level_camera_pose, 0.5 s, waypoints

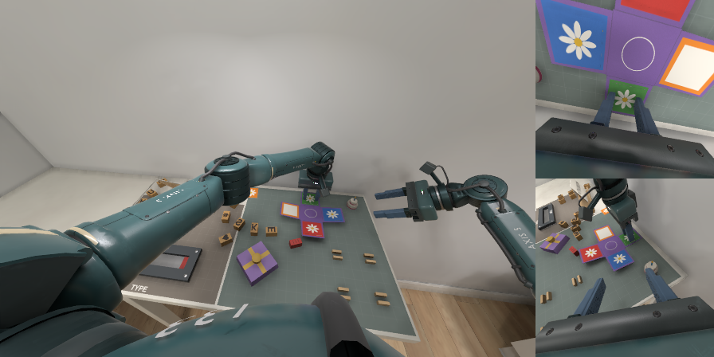R 337 410 357, -70 62 36, 45 0 89, 70. L 165 498 475, 3 99 12, -99 1 15, 34. Base. Camera 1334, 0 65 76, 100 0 0
R584603339430562536545500589070 L541625369503599512401501515034 B500500500

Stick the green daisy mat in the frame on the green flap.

L539621369503599512401501514061
